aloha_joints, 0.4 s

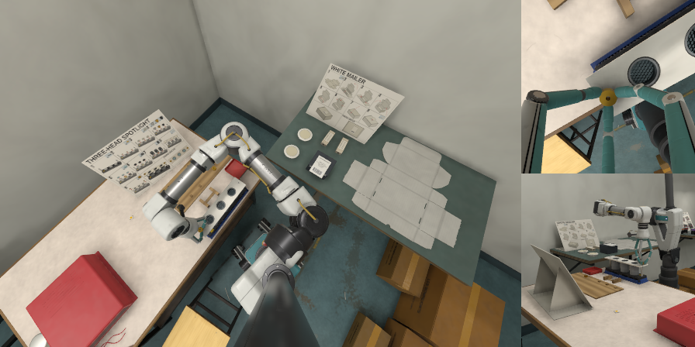R joints 108 7 -93 105 -81 86 60, 363 127 127, 0 0 -100, -79 -61 0, 19, tips 0 -16 198, 14 9 199, -13 8 199. Torso joints 249. Base. Camera 132 -42 987, 25 -25 -93, -70 -71 0
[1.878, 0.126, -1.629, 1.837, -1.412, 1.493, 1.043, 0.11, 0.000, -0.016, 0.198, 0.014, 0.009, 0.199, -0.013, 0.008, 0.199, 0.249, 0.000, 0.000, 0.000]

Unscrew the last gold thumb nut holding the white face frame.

[1.823, 0.127, -1.576, 1.834, -1.453, 1.549, -0.055, 0.02, 0.000, -0.001, 0.193, -0.006, -0.003, 0.191, 0.007, -0.004, 0.190, 0.250, 0.000, 0.000, 0.000]
